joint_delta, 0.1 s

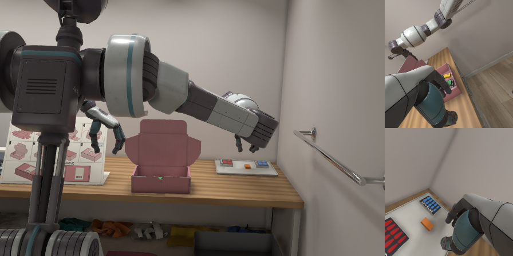R joints 71 56 -41 81 29 -96 86, 773 -626 919, -1 1 -100, 23 -97 -1, 38, tips 22 29 153, 30 86 155, 6 87 155. L joints 96 45 -84 137 72 -58 8, 431 -30 974, 0 1 -100, -11 99 1, 47, tips 21 -24 153, 30 -92 154, 6 -92 154. Torso joints 474. Base. Camera -1030 -377 1329, 98 1 -17, 1 -100 3

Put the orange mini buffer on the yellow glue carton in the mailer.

R548430483379450484540499t500499500 L499501500500500501499499t500500500i500500500m500500500 B500500500
